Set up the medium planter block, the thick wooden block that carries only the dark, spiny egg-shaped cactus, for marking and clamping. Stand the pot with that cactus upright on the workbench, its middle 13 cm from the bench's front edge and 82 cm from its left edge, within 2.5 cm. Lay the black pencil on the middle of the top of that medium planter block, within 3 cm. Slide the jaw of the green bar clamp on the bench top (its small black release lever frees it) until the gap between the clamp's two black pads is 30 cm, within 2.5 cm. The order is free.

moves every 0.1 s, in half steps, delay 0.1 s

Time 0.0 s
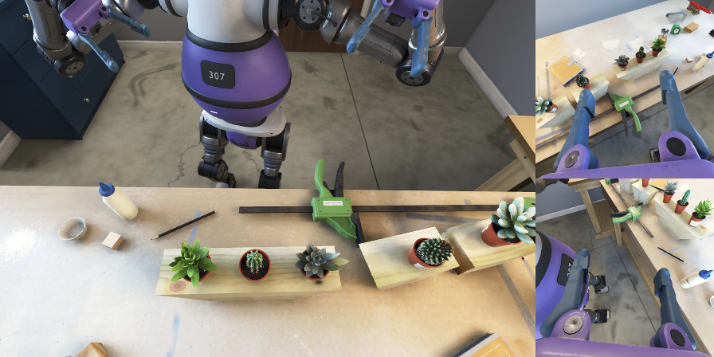C556 R424582389579552469451526417100e340614438 L549560347466551421406482530100e605600412

hold
R508508492499498502500 L498514499502498499500
R521520480497494503491 L495534497505498496490
R539534462493490506500 L494562493511496495500
R554548448491488511494 L492588492514492492493
R562556439489486513500 L489602491516492491500
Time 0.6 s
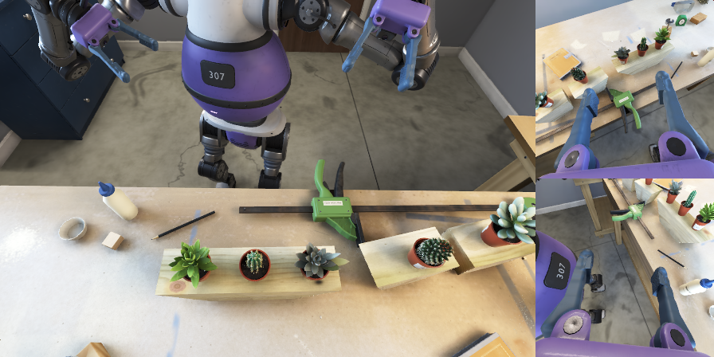C556 R434591379578556473457518412085e346617431 L547576345472559424404485524083e604606413

R566558438489486511494 L487604491518492491493
R566560438489486511500 L488606493518492491500
R565560436489484513494 L487606497518492491493
R565558436489484513500 L488606501518492491500
R565558436487484512493 L487606506518492489492
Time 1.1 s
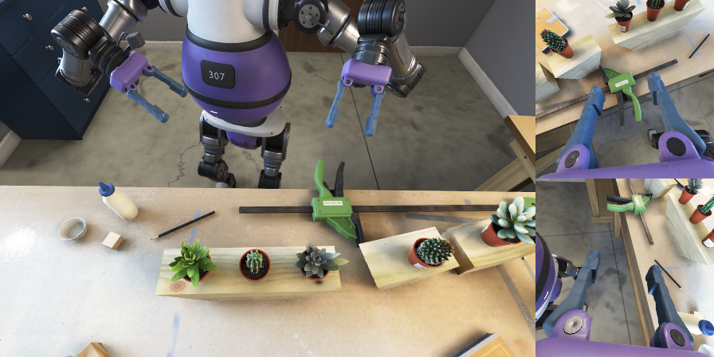C556 R451606363575562479468506405073e361619418 L544603344482572433402489515069e602616418

R565560436487484512500 L487604512518492489500
R565558434487486512494 L486602518518492491490
R565558436489486511500 L486602525518492491500e496514516
R565560436489484513494 L485600529516492491500e493514512
R565558434487484514500 L487584527514492492500e496512507
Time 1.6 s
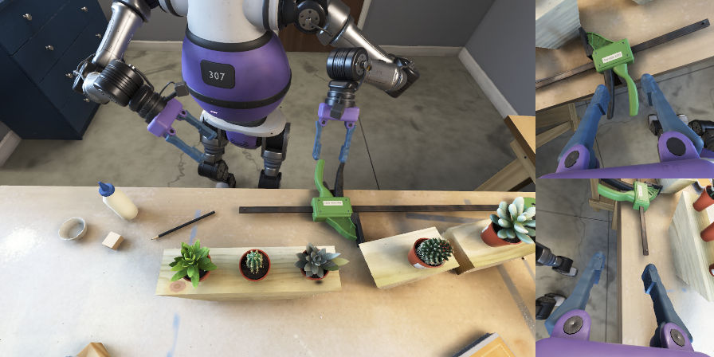C556 R469622346571569484484493402054e379618407 L540632350495584445400497506051e601619423

R565558434487486512491 L491560519511494495500e495510504
R565558434487486512500 L495534512508498498500e496506501
R563558437489486511500 L499514504
R555548445490488509500
R541536460492492508500 L500500500500500500500
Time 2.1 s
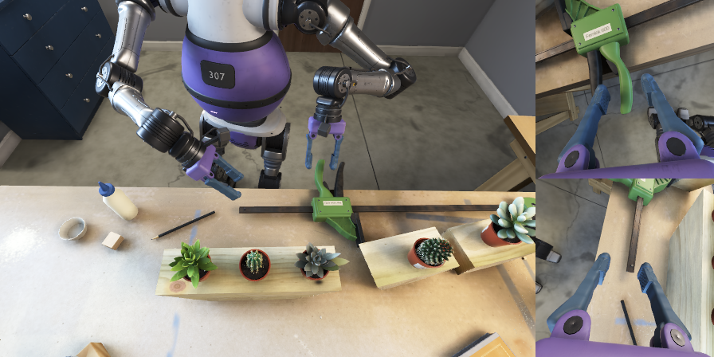C556 R486638329565575486500482402045e402611399 L539641352498587450400500503051e601620424

R522522475493496506500
hold
R501500498
hold
hold
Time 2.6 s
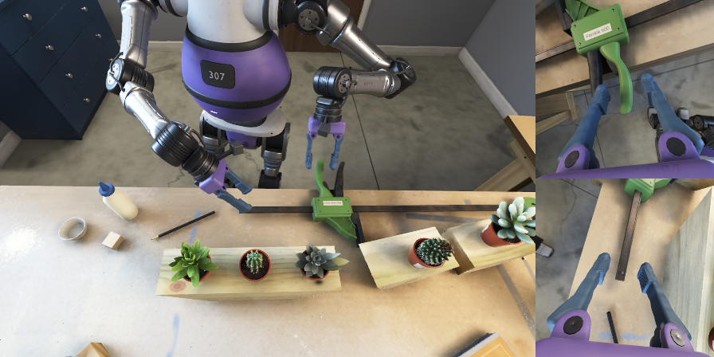C556 R489641326563576485503479402045e408609398 L539641352498587450400500503051e601620424

R506508498 L499508496
R515520496500500500495 L499520488
R525532493 L500532479
R531538491500500500487 L499540475
R531536491 L498536478
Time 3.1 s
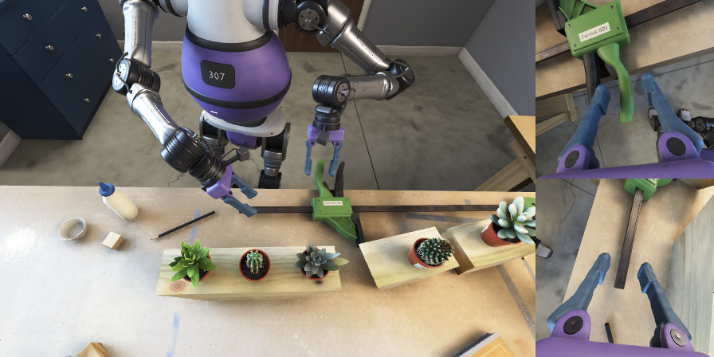C556 R494647324563576486503479402031e414609398 L538648348498587450400500503051e600622424

R523528494 L500528484
R512514497 L499516490
R504504499 L499506496
hold
R500500500500500500468 L500500500500500500460
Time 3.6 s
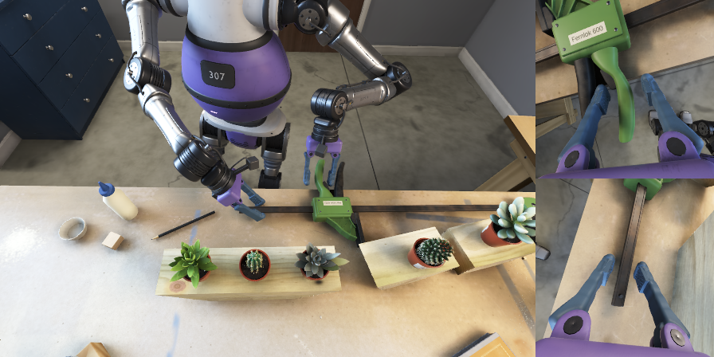C556 R498651323563576485503479402032e419608399 L538652346498587450400500503051e599623423

L500500500500500500460
L500500500500500500460
hold
hold
hold
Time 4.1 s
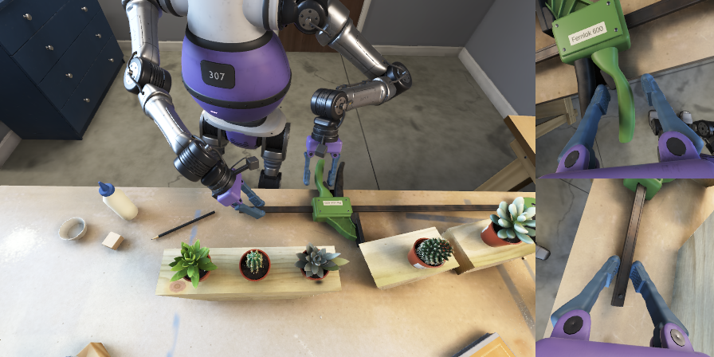C556 R498651323563576486503479402017e419608399 L538652346498587450400500503051e599623423

hold
L500500500500500500460
hold
hold
hold
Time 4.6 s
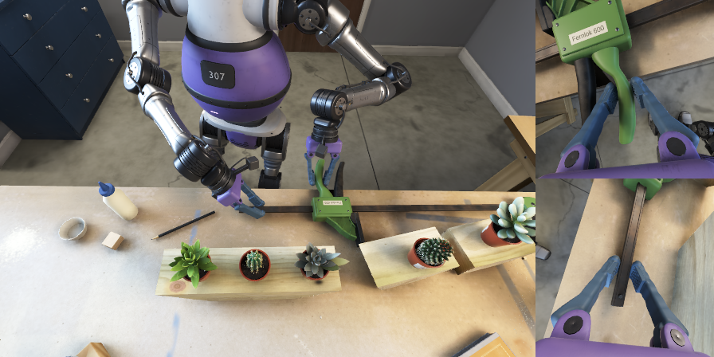C556 R498651323563576486503480402017e419608399 L538652346499587450400500502020e599624423

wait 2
R500500500 L501498504
R500500506 L509498510e506496515
R500500515 L517498518e512490528
R497500518 L527498524e519482538
R490500517 L536498525e519482547
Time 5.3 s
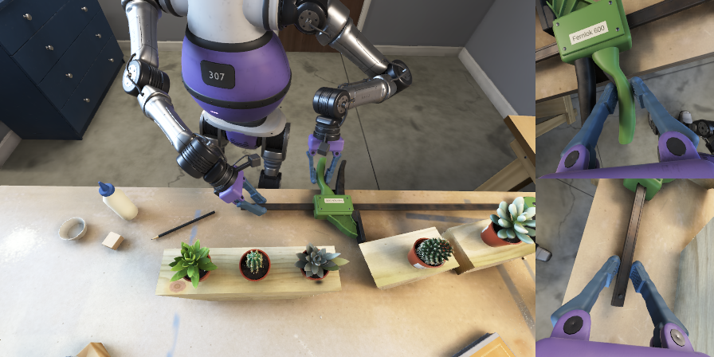C556 R499651327564576486501480402017e417611399 L541652348498586450400499503020e601622428

R486502510 L541498522
R486502502 L544498517
R485502498 L542498511
L537498506
L524500504
